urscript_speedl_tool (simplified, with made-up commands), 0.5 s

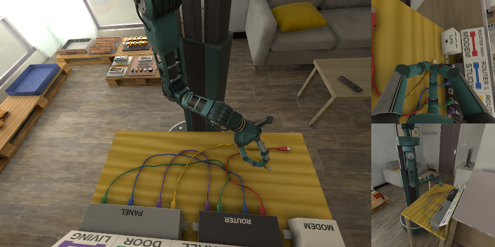R 219 592 229, 49 56 -66, -53 -41 -74, 5, tips 0 -16 152, 1 0 151, -14 8 151. Base. Camera 684, -8 82 57, 100 10 0

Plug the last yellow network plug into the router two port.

speedl(in_tool([-0.114, 0.167, 0.028, -0.80, -0.38, 0.55]), a=5)
rq_move(255)
set_thumb([0.000, 0.006, -0.004])
set_index([-0.008, -0.006, -0.008])
set_middle([0.008, -0.006, -0.004])
set_base([0.000, 0.000, 0.000])
